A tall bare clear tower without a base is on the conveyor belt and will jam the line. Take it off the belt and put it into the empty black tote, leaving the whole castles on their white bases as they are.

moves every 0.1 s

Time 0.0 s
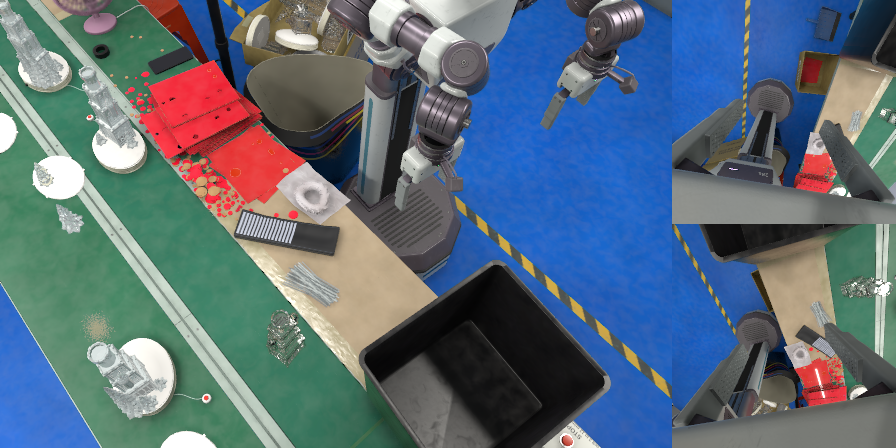C561 R545727398500600500420500440104e512656452 L625723446500600500420500440104e629650519

R500499502 L500499502
R495504500498502500500
R487511496495505500500e484505502
R478519492493509499500e472510502
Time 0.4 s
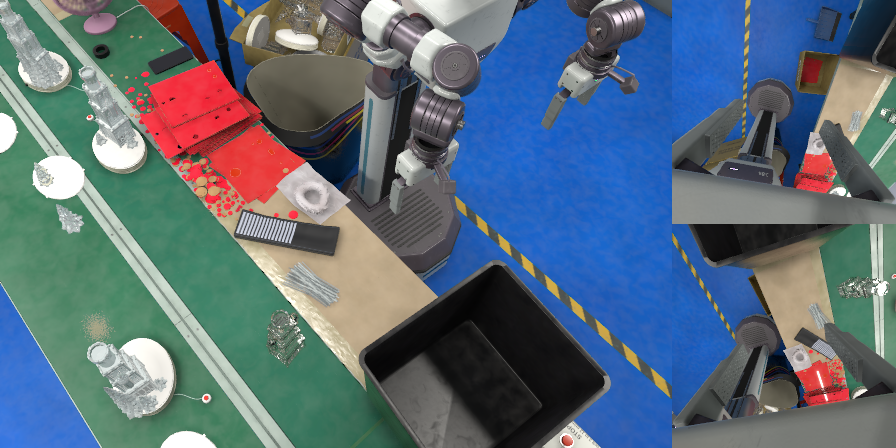C561 R541731396500600496417498444104e509658452 L625723446500600500420500440104e629650519

R471524489490512498500e462518500
R467529486488514498500e456525499
R464531485487514498500e460524503
R463532484487515498500e464523505
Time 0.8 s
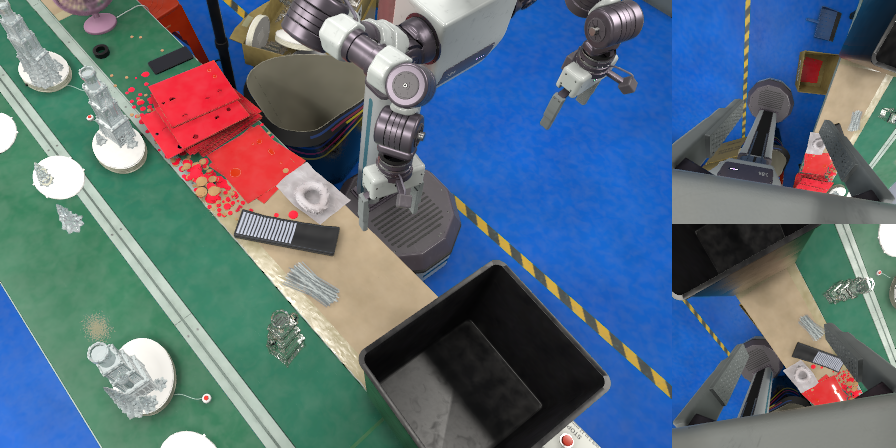C561 R527743390501598479407493463104e492666453 L624723446500600500420500440104e629650519

R463531485487515498500e465527504
R463531485487515499500
R461532485487515499500
R460531485487515499500
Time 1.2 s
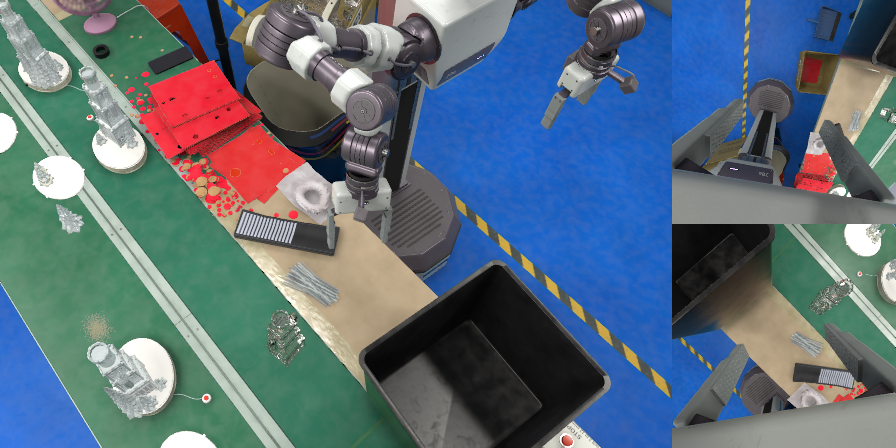C561 R511757383497593462402491485104e477679455 L625723446500600500420500440104e629650519

R460531485486516499500
R460531485486516499500
R459531486487516499500
R459530486487515499500
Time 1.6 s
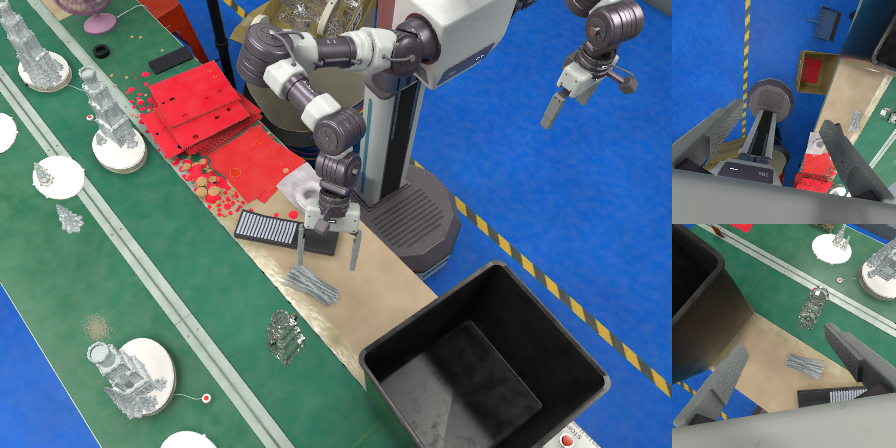C561 R495771376489584447401493510104e466693458 L624723446500600500420500440104e629650519

R459530486487515499500 L501500502
R461528487488515499500
R465525489489513499500
R471519492491510499500
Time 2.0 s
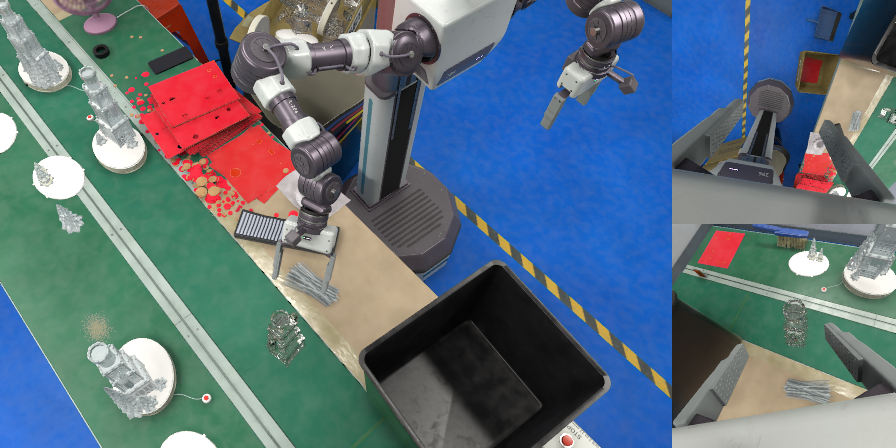C561 R480783370480575437404498529104e462701459 L625723446500600500420500440104e629650519

R478513495493508500500
R486507498496505500500
R494502500498502500500
hold
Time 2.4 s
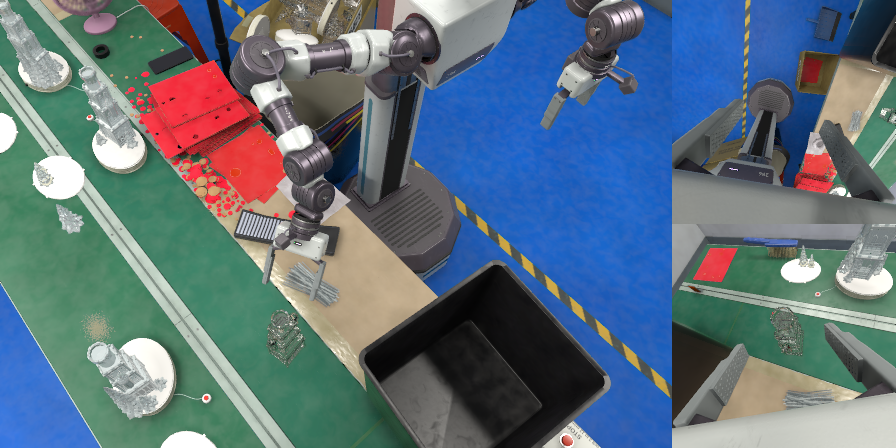C561 R475786368476572435406500535104e461702460 L625723446500600500420500440104e629650519

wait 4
R500498502
hold
R501498503
hold
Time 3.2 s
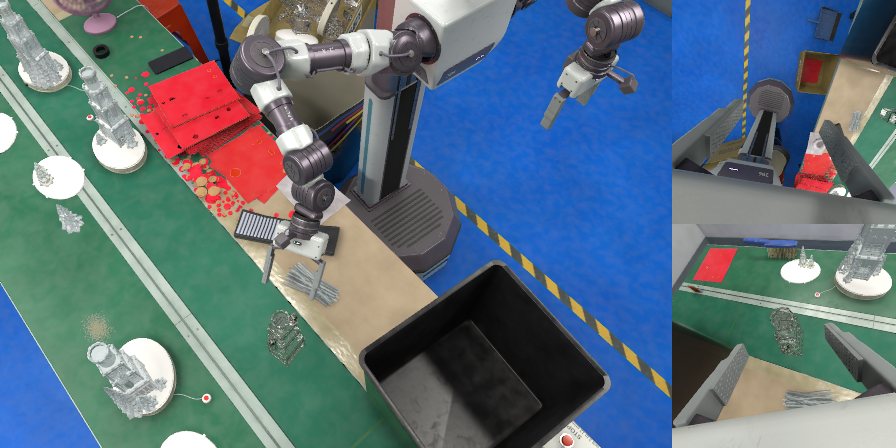C561 R475785369476572435406500535104e461702460 L625723446500600500420500440104e629650519

hold
R500500500500500500479
R498505494
R496511487
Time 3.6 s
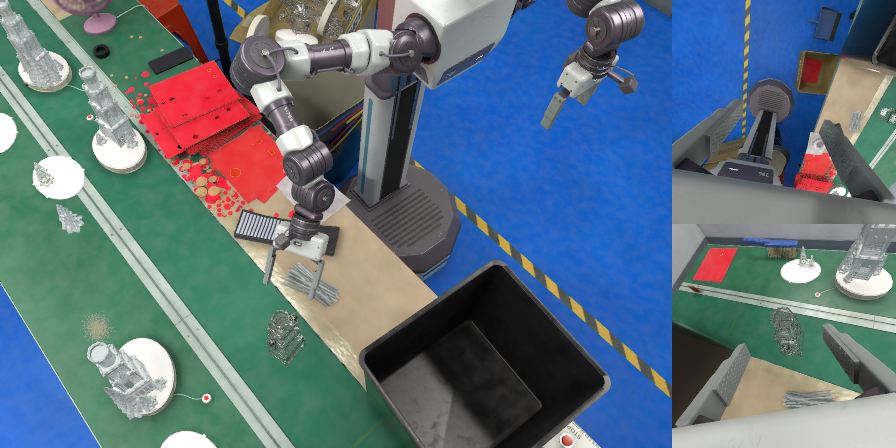C561 R475786368476572435406500535094e461703459 L625723446500600500420500440104e629650519

R494517480
R493521476
R493523476
R493521479
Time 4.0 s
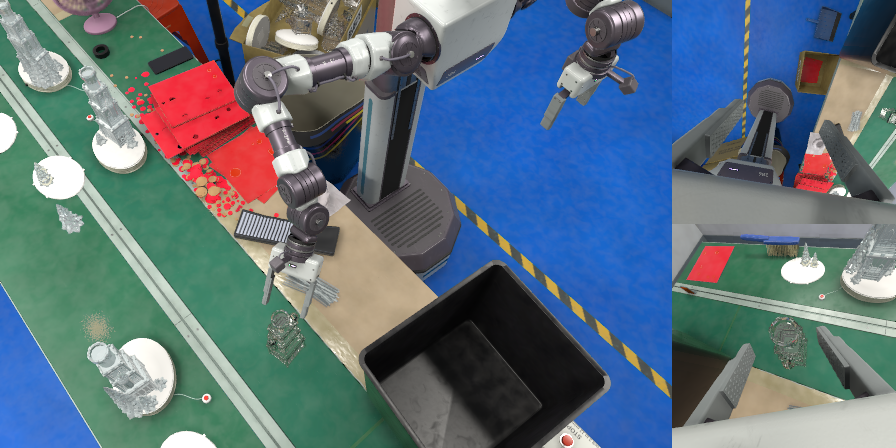C561 R472795358476572435406500535083e463711452 L625723446500600500420500440104e629650519

R494516484
R496513489
R497509493
R498506495
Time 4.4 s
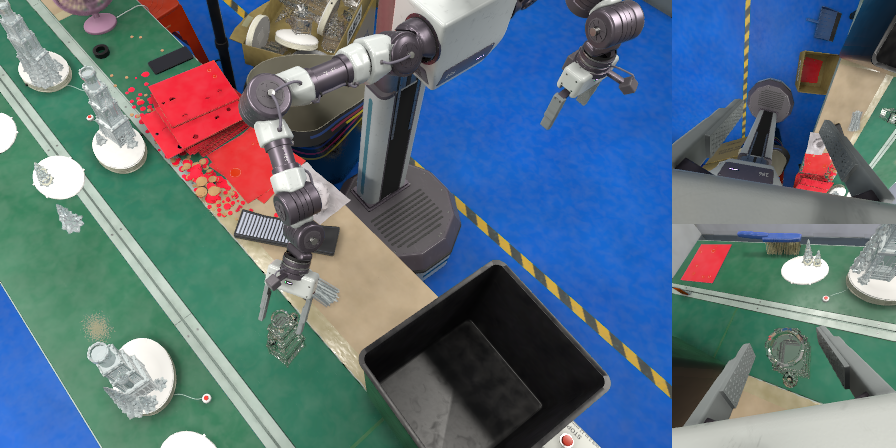C561 R470802352476572435406500535083e464717448 L625723446500600500420500440104e629650519

R499502498
hold
hold
hold
hold
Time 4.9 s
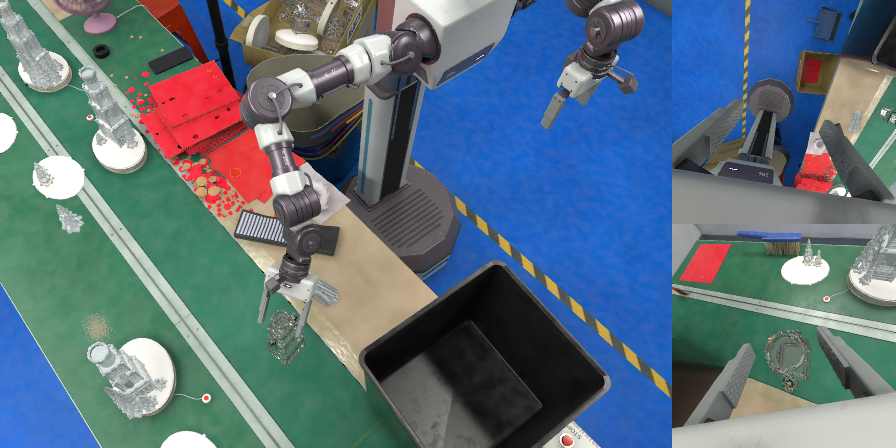C561 R470803351476572435406500535083e465718447 L625723446500600500420500440104e629650519

R500499501500500500460
R500499501500500500460
R500499502500500500460
R501498502499500500460
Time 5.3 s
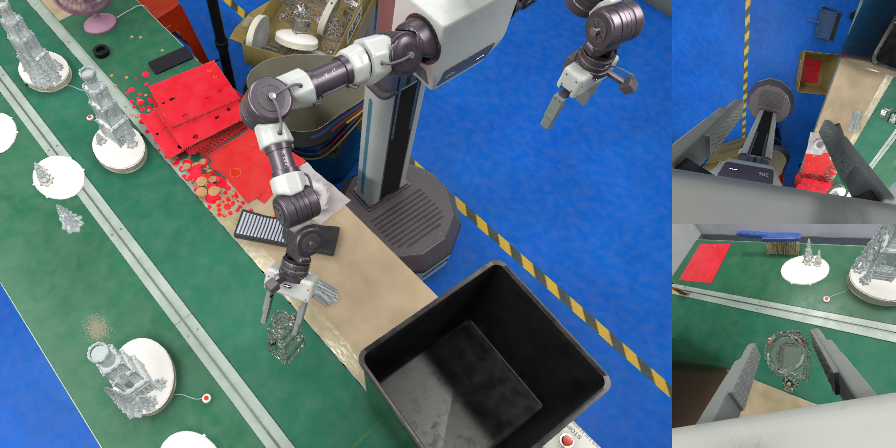C561 R470803351476572435406500535063e465718447 L625723446500600500420500440104e629650519

hold
hold
hold
hold
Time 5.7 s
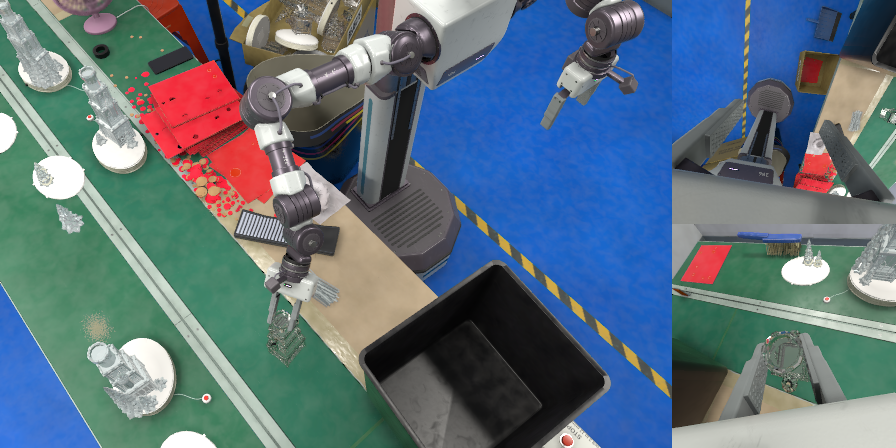C561 R470803351476572435406501535040e465718447 L625723446500600500420500440104e629650519

hold
R500499501500500500495
R500497502
R500495502
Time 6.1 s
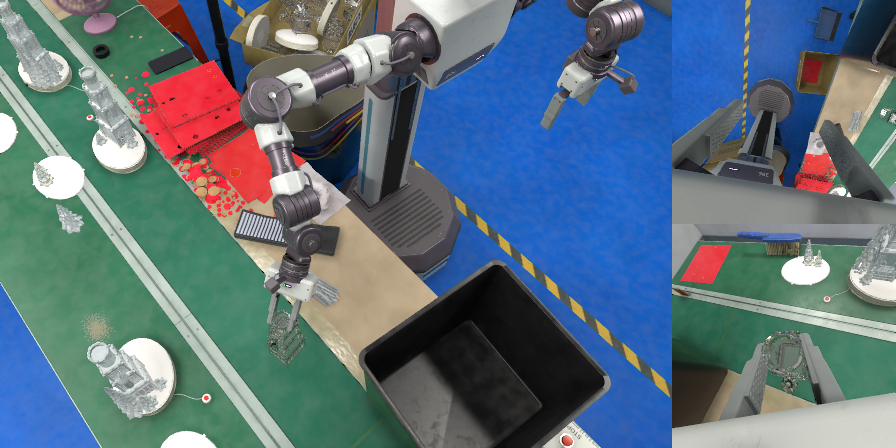C561 R470803351476572435406500535039e465718447 L625723446500600500420500440104e629650519

R500491502
R500486501
R500484502
R501485502
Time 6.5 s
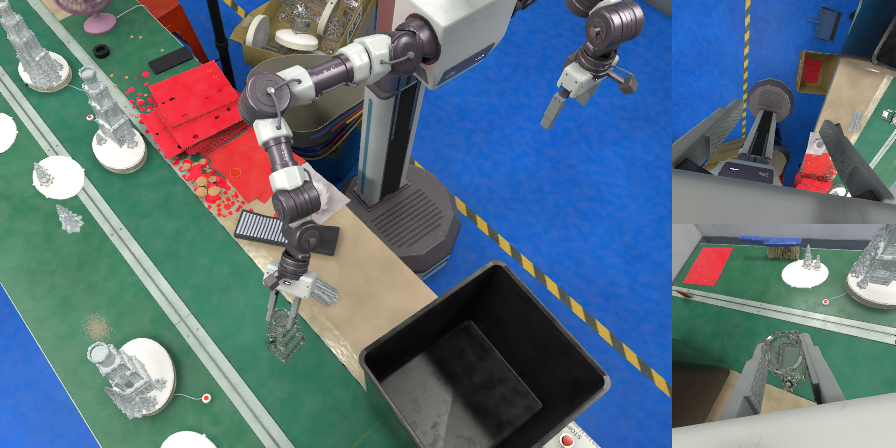C561 R470799351476572435406500535039e464716449 L625723446500600500420500440104e629650519

R501487502
R501491501
R500494501
hold
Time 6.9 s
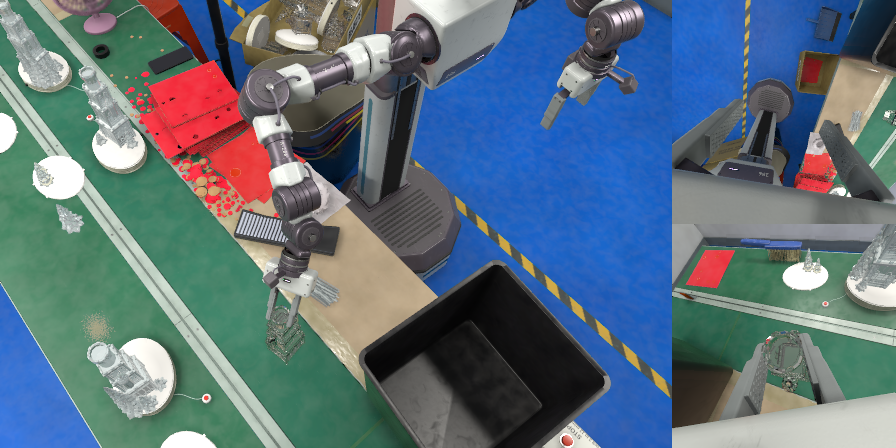C561 R470795351476572435406501535039e464715449 L625723446500600500420500440104e629650519

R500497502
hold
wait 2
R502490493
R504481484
